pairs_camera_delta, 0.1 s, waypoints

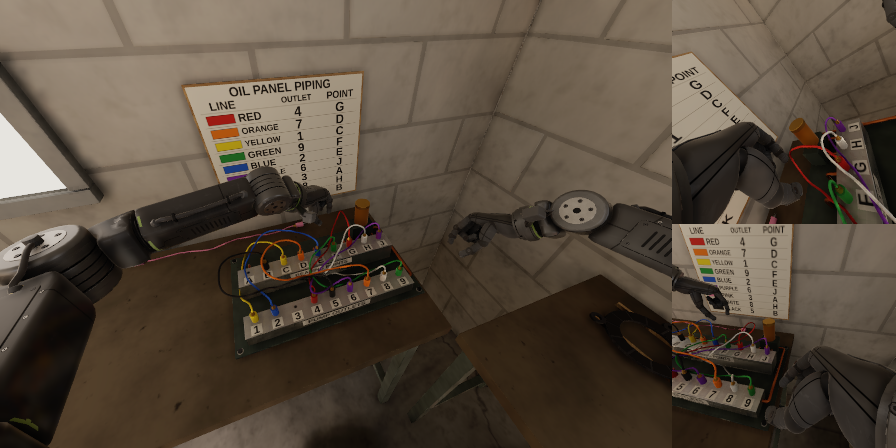R 265 48 529, -57 72 39, -21 -59 78, 16, tips 13 19 104, 13 59 105, 5 36 63, -8 33 56, -18 33 50. L -31 -21 619, 19 60 78, -52 73 -44, 17, tips 13 -19 104, 13 -60 105, 5 -36 63, -8 -34 56, -18 -32 50. Base. Head 0 42. Camera 569, 0 -74 -67

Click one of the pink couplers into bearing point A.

R: position x=+0 y=+0 z=+0 rotation rx=+0.1 ry=-0.1 rz=-0.5 grip=-1 thumb thumb_x=+0 thumb_y=+0 thumb_z=+0 index index_x=+0 index_y=+0 index_z=+0 middle middle_x=+0 middle_y=+0 middle_z=-1 ring ring_x=+0 ring_y=+0 ring_z=+0 little little_x=+1 little_y=+0 little_z=+1 | L: position x=-37 y=-16 z=+34 rotation rx=-0.6 ry=-2.8 rz=-11.1 grip=+1 thumb thumb_x=+0 thumb_y=+0 thumb_z=+0 index index_x=+0 index_y=+0 index_z=+0 middle middle_x=+0 middle_y=+0 middle_z=+1 ring ring_x=+0 ring_y=+0 ring_z=+1 little little_x=+0 little_y=+0 little_z=+0 | base forward=+0 left=+0 turn_left=+0.0 | head pan=-0.3 tilt=+0.1
